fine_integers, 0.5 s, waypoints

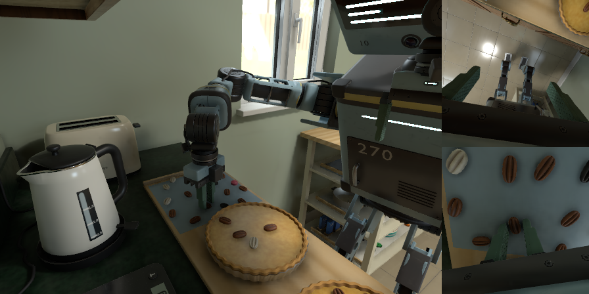R 552 -283 29, -1 -1 -100, -97 -26 1, 25. L 339 82 250, 0 0 -100, 0 -100 0, 110. Base. Camera 875 185 413, -58 -73 -37, -78 63 -1
55242,-28263,2943,24858,-19043,-37,2478,33907,8241,25017,31412,9,35,11000,0,0,0

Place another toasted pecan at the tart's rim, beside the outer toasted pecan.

55242,-28257,2535,24846,-19062,-31,0,33913,8238,25063,31411,9,44,11000,1,-24,0
